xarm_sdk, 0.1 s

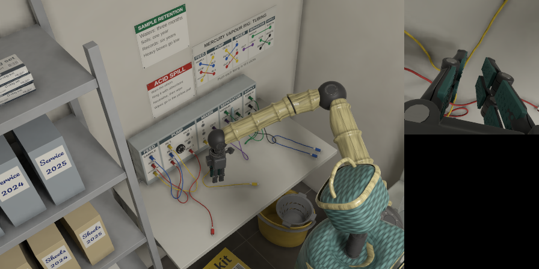R 739 -83 81, 3 6 -100, -90 43 0, 25. Base. Camera -166 687 1539, 56 -44 -71, -67 -74 -7
arm.set_servo_cartesian([738.5, -83.2, 81.0, -180.0, 4.1, -115.6])
arm.set_gripper_position(193)
base.move(0.0, 0.0, 0.0)

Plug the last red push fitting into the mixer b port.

arm.set_servo_cartesian([720.4, -64.7, 77.8, -180.1, 3.7, -106.1])
